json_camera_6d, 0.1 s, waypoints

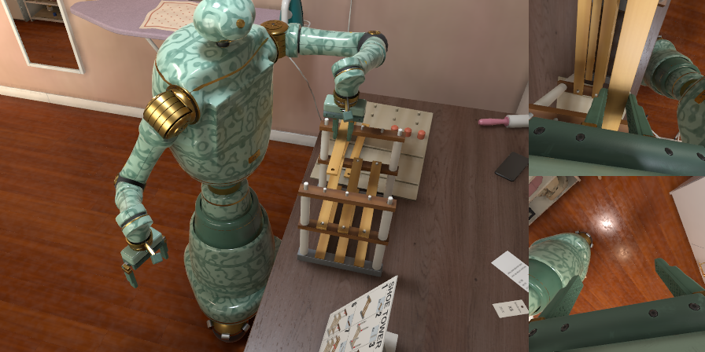R -326 264 1446, 3 72 70, -60 57 -56, 110. L 225 -118 1473, 3 71 70, -96 -17 22, 29. Base. Camera 1305, -3 -72 -70
{"right": {"position": [-0.326, 0.264, 1.446], "rotation": [0.801, 0.400, -0.446, -0.598, 0.571, -0.562], "gripper": 0.110}, "left": {"position": [0.225, -0.118, 1.473], "rotation": [-0.283, 0.679, -0.678, -0.959, -0.175, 0.225], "gripper": 0.029}, "base": [0.000, 0.000, 0.000]}

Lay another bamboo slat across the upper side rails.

{"right": {"position": [-0.326, 0.263, 1.446], "rotation": [0.801, 0.399, -0.447, -0.598, 0.571, -0.562], "gripper": 0.110}, "left": {"position": [0.202, -0.080, 1.449], "rotation": [-0.281, 0.671, -0.686, -0.959, -0.173, 0.224], "gripper": 0.000}, "base": [0.000, 0.000, 0.000]}
